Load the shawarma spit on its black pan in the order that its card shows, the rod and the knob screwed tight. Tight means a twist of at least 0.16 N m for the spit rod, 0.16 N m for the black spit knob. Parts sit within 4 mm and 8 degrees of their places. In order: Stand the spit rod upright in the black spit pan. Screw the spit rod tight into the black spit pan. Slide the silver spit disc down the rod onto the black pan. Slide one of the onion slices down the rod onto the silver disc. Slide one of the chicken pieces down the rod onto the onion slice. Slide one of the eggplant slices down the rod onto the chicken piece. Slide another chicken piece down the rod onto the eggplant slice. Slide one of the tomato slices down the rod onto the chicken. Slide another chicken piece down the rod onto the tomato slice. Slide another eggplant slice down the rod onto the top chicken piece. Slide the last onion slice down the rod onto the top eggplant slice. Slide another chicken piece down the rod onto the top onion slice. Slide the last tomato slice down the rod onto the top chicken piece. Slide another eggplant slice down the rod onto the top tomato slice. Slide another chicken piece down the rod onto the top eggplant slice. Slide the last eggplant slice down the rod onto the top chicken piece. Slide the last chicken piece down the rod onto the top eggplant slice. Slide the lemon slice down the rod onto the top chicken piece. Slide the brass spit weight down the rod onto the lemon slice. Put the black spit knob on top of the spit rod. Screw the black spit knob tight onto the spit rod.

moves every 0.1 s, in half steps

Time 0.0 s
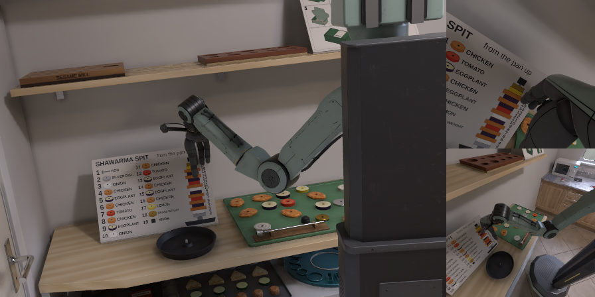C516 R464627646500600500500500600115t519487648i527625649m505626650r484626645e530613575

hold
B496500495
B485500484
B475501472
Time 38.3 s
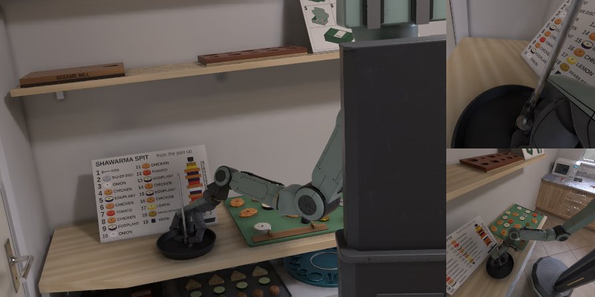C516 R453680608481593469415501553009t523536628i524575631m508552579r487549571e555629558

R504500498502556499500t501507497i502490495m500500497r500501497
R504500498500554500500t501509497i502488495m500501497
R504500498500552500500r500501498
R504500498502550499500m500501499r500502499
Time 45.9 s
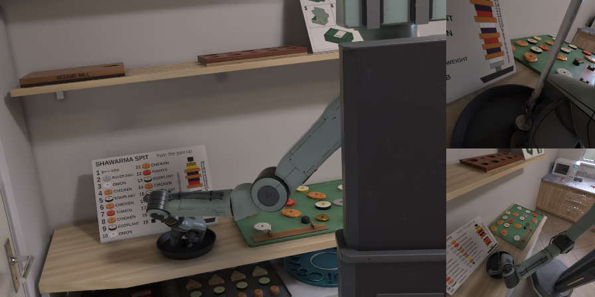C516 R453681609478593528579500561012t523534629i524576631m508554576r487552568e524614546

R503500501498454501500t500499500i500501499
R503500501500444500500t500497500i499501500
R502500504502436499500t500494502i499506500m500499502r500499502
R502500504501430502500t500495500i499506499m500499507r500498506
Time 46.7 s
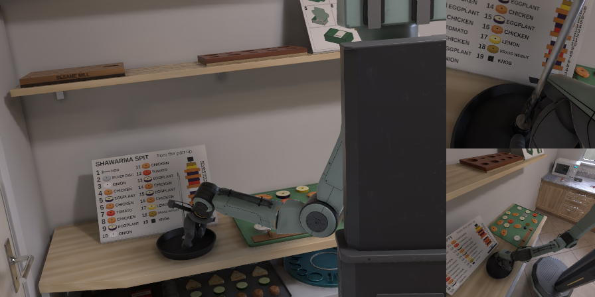C516 R453681609465594498496500600018t522530628i523582630m508552588r487549578e555633542

R500500504501442502500r500499503
R500502504501446502500
R499500503499448503500m500500501
R499500503498450501500
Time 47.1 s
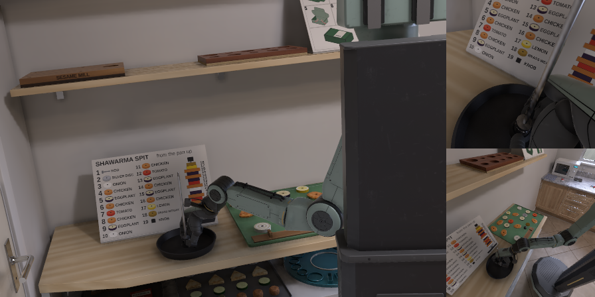C516 R453681608468593484456500590017t522531629i523582630m508552589r487548580e560634545

R499500503500450500500
R499500503501450502500
R497498503499450503500
R497500503498448501500
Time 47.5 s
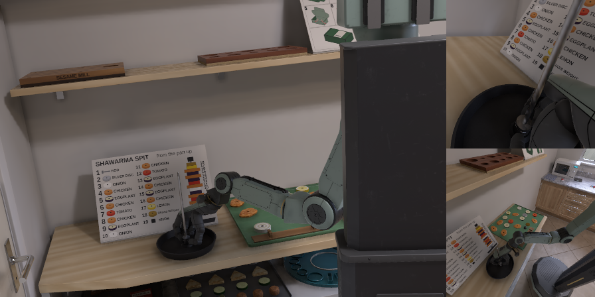C516 R453681609476593473425500566017t522531629i523582630m508552589r487548580e559632551

R496500502500446500500
R498500501500442500500
R498500501500440500500
R498500501500440500500m500501501
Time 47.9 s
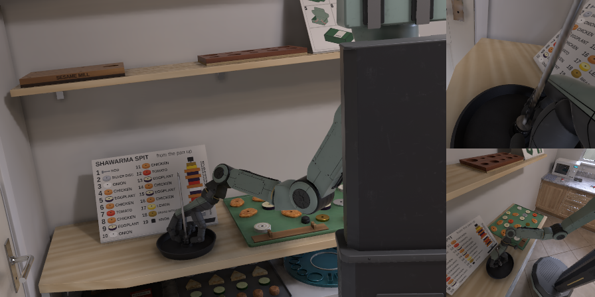C516 R453681608490593466404500527017t522531629i523582630m508552589r487548580e552625563

R497500499499442498500t500502500i501497500
R496500500499448498500t500505500i501495500
R497500499500460500500
R500498500500480500500t500502500i500495500
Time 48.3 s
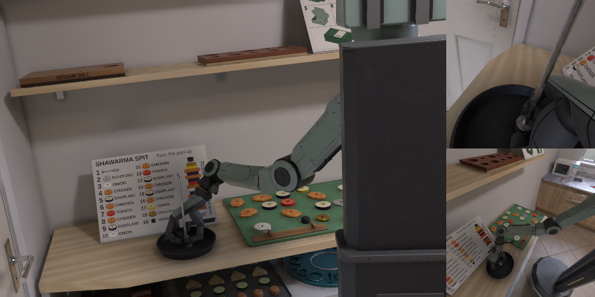C516 R453681608503593464400500492012t523534629i524577630m508553590r487548580e541613575

Rt499498500i500495500
Ri500495500m500499500
Rt500501499i500499499
R502502499500504500500t501506498i501496497m500500497r500500498
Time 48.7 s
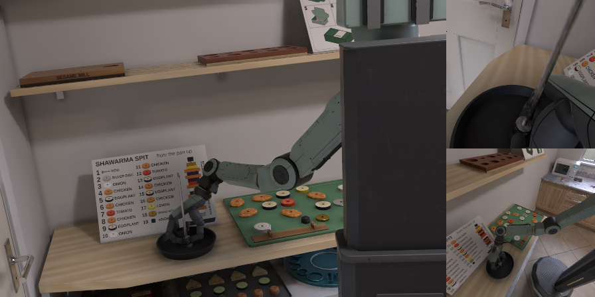C516 R453681608503593464400500492012t522533629i524575630m508552590r487548580e540612576

R502500499500514500500t501508497i501494496m500499496r500500496
R502500499500528500500t501506498i501495498
R502498499500544500500t500502499i500497499m500500496r500500496
R504498498500554500500t500503499i501496499m500500496r500500497
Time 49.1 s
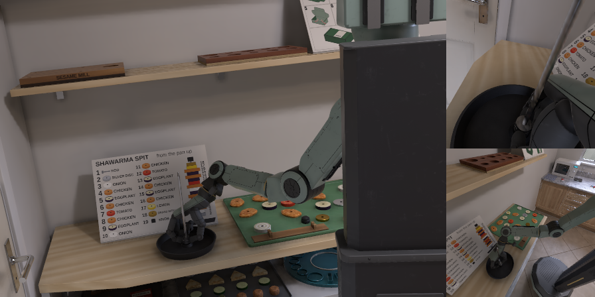C516 R453681608494593464402500518009t522535628i524575630m508552585r487548575e546620569

R504500498500560500500t500504498i501494497m500500496r500500497
R504500498500562500500i501493497m500500496r500500497
R504500498500560500500t501505497i501492496m500500496r500501497
R504500498502556499500t501506497i502491495m500500496r500501497
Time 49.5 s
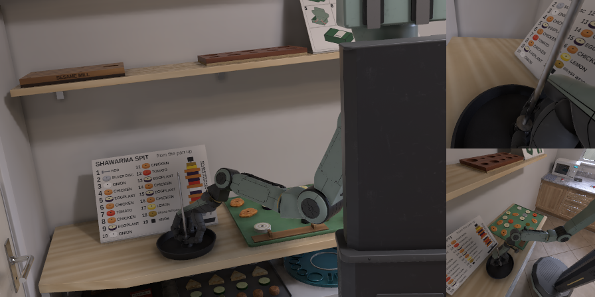C516 R453681608478593471420501560009t522536628i524575631m508552579r487549571e556630556

R504502498502554499500t501507497i502490495r500501497
R504500498500552500500m500501498r500501498
R503500497500550500500m500501498r500501498
R503500497502550499500m500502498r499502499
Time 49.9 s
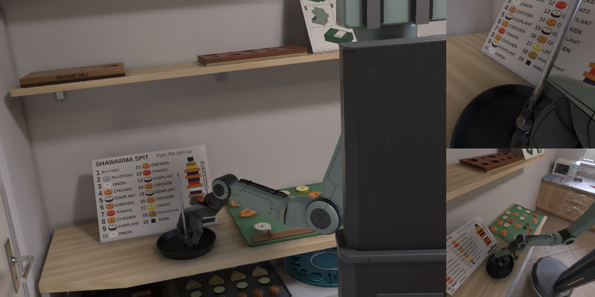C516 R453681609469593481450500586009t522536628i524575630m508553576r487550568e560634547

R503500497501550497500
R503500497499550498500
R503500497499552498500
R503500497501556497500
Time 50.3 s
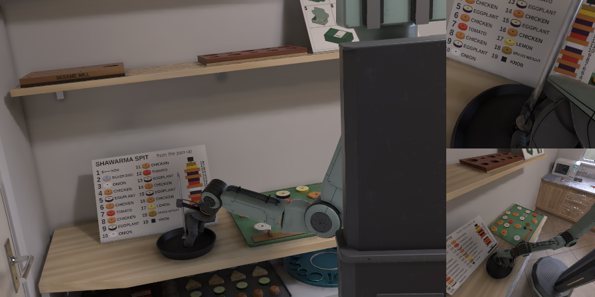C516 R453681609464593495487501599010t523536628i524575630m508554576r486552568e558634543

R502500495502556499500
R500500496500558500500
R500500496499564498500
R500500496498568496500
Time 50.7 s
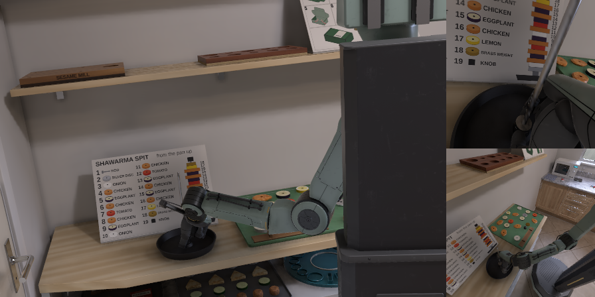C516 R453681609464593510528500596010t523536628i524575630m508554576r486552568e549630542

R500500496498570496500
R500500496499568498500
R500500496499560498500
R500500496499552498500t500505498i501493497
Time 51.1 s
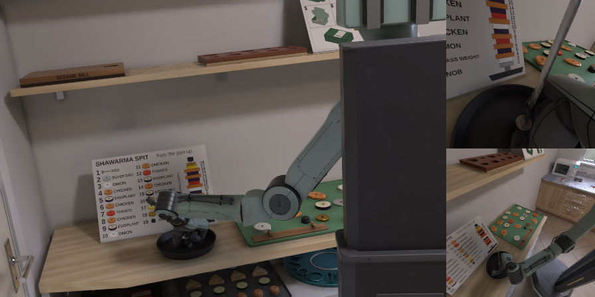C516 R453681609475593527574500567010t523536628i524575630m508554576r486552568e531620544

R500500496497538499500t500502499i500497499
R501498497497520499500t500499500i500501500
R502500499497492499500
R502500499499466498500t500499500i500501500
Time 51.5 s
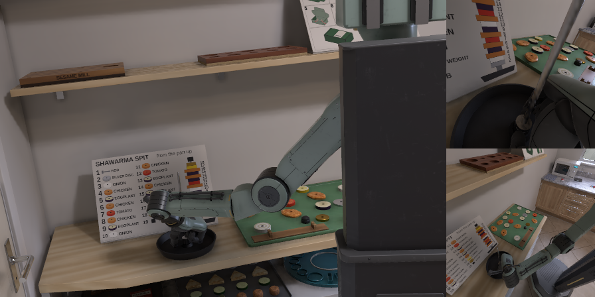C516 R453681609478594528578500563012t523535628i524577630m508554576r486552568e524614546

R503498501500448500500t500499500i500501500
R503498503501440502500t500496500i500503500
R502500504501434502500t500495501i500504499
R499502503501430502500t500496500
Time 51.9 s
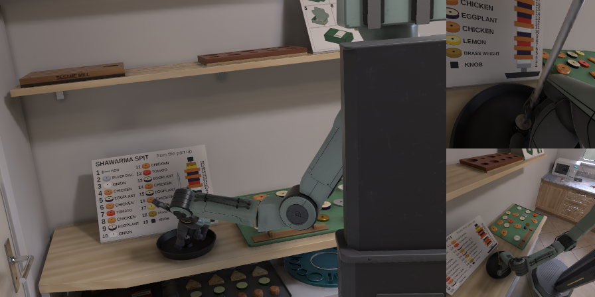C516 R453681609468594514541500591018t523530629i524580630m508554576r486552568e541627543

R500500504501430502500t499500500i499502500m500499506r500498505
R502498504501434502500m500498509r500499506
R502498504501438502500m500499510r500499506
R499498503501440502500m500500507r501499506
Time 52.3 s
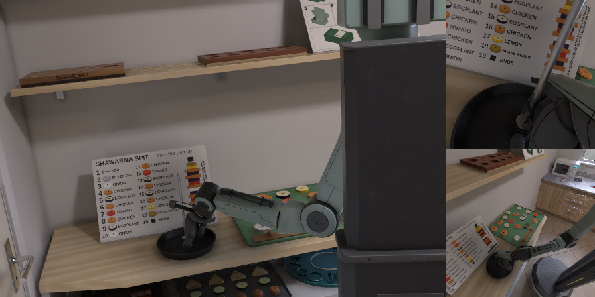C516 R453681609465594497493501600017t522531629i523582630m508552585r486550574e555633542

R499498503501444502500m500500505r501499505
R499500503501446502500r500499504
R499500503499448503500
R499498503499450503500r500499501
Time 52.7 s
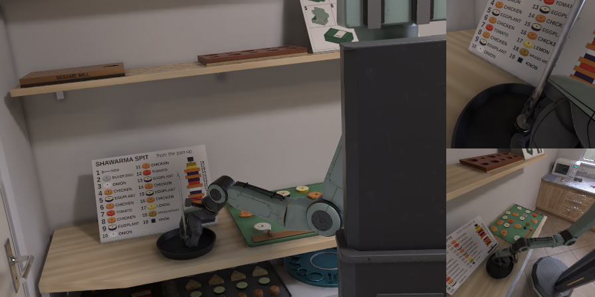C516 R453681608469594483454501589017t522531629i523582630m508552588r486549579e560634545

R497500503501450502500m500501502
R497500503501448502500
R497498503498448501500
R496498502498448501500
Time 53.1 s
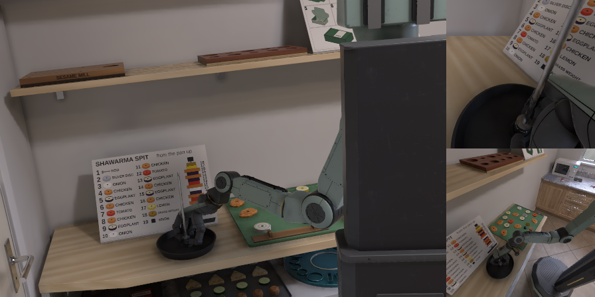C516 R453681608477593472423500564017t522531629i523582630m508553590r487548579e558632552

R496500502500444500500
R496500502500440500500
R496500502500440500500m499500500
R498500501500440500500r500500501
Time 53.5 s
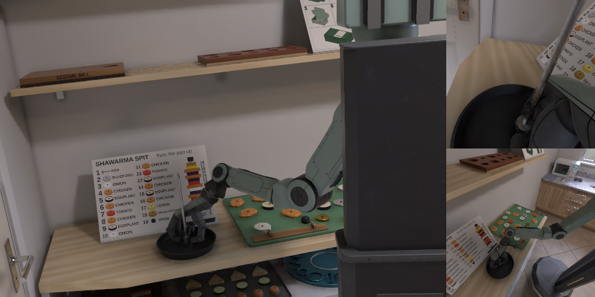C516 R453681608492593465403500523017t522531629i523582630m508553589r487548579e550624564

R497500499500444500500t500504500i500496500
R497500499500452500500t500505500m500500501
R498498501500466500500i500495500
Rt500499500i501495500
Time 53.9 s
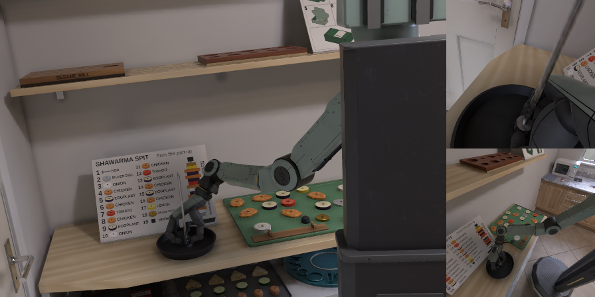C516 R453681608503593464400499491012t522534629i523578630m507552590r487548580e541613576

R500500500i501495500
Ri501495500
Rt500502499i500498499r500500499
R502500499499508498500t500506498i500496498m500500497r500500497
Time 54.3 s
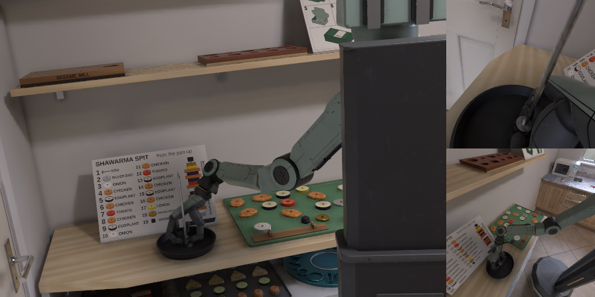C516 R453681608503593464400500493011t522533629i524574631m507553590r487548580e540612576

R502500499499518498500t501510497i501492496m501500496r500500496
R502500499500532500500t501509496i502491495
R503500501501546502500t501510496i502489495m500500496r500500496
R504500498500556500500m500500496
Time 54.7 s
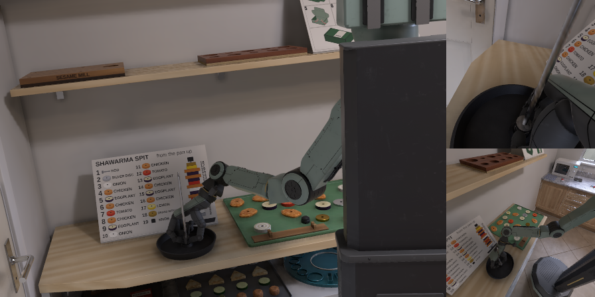C516 R453681608494593464401500516009t522535628i524575630m508553585r487548576e547621568

R504500498500560500500m500500496r500500497
R504500498500560500500m500500496r500501497
R504500498500558500500
R504500498500556500500m500500496r500501497
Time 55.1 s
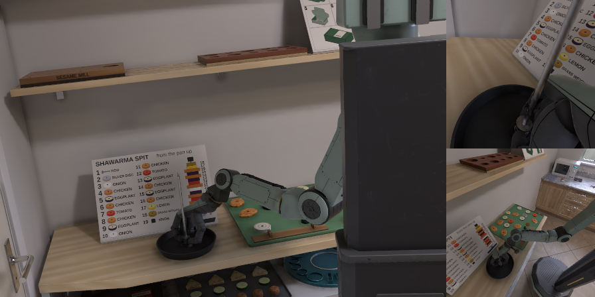C516 R453681609477593471421500562009t522536628i524575631m508553580r487549571e556630555

R504500498501554497500
R503500497501552497500m500501497r500501497
R503500497500550500500
R503500497500548500500
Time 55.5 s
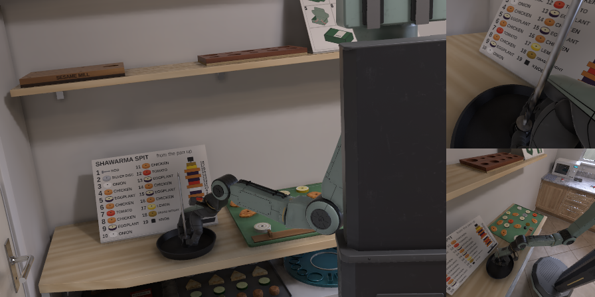C516 R453681609468593482452500588010t522536628i524575631m508554577r487550568e560634547

R503500497499548498500m500501499r500502499
R503502497499550498500
R503502497499552498500
R502500495501554497500
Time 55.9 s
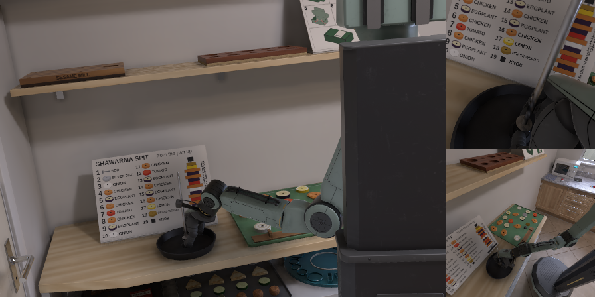C516 R453681609464593496489500599010t522536629i524575631m508555576r487552567e558634543

R502500495501558497500
R502500495499562498500
R502500495499564498500
R500502496499566498500
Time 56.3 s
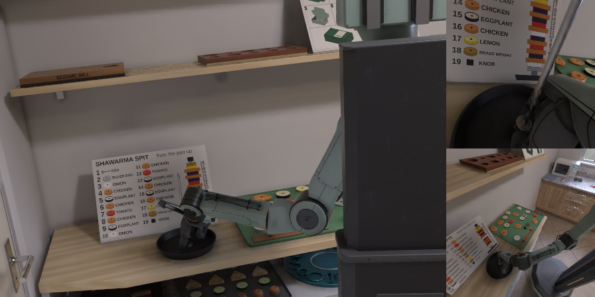C516 R453681609466593513536500593010t523536629i524575631m508555576r487552567e548630542

R500502494497570499500
R500500494499566498500
R500500496498560496500
R500500496497548497500t500505498i501494497
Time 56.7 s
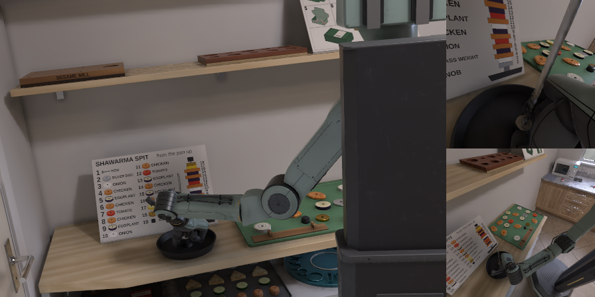C516 R453681609476593527575500566010t523536629i524575631m508555576r487552567e530619544

R500500496497532499500t500501500i500499500
R501500497497508499500t500499500i500501500
R502500499497480499500
R502500499500458500500t500498500i500501500
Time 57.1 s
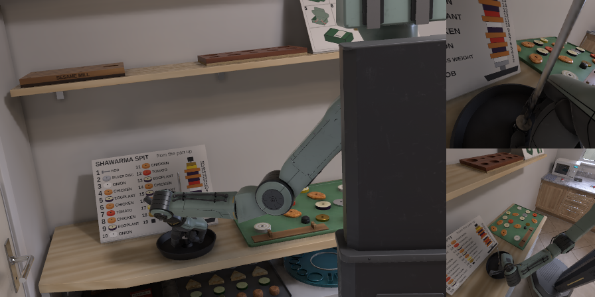C516 R453681609476594526574500568012t523534629i524577631m508555576r487552567e527616545

R503500501500446500500i500501500
R502500504500438500500t500495500i500504500
R500502504501432502500t500496500i499506500m500499506r500498505
R502500504501430502500t499498500i499505499m500498509r500496508
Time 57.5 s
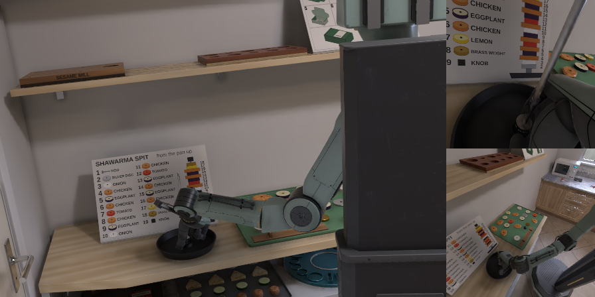C516 R453681609468594514540500592018t523530629i523580631m508554577r487552568e544628542

R502498504501432502500i499502499m500498509r500497508
R501498502501434502500m500500507r500499506
R499498503501438502500i500499500m500500505r500500505
R500500504501444502500
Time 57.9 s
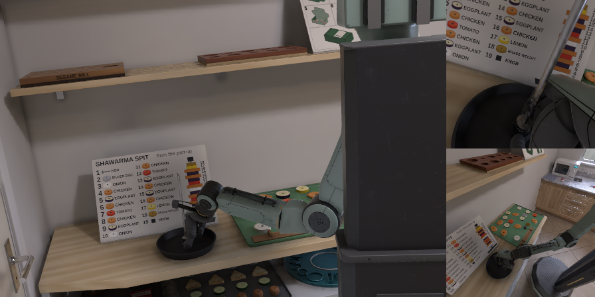C516 R453681609465594494486501599018t522530629i523582630m508553588r487548578e556633542

R500500504501446502500m500500502
R499498503501448502500
R499498503499450503500
R497500503499450503500
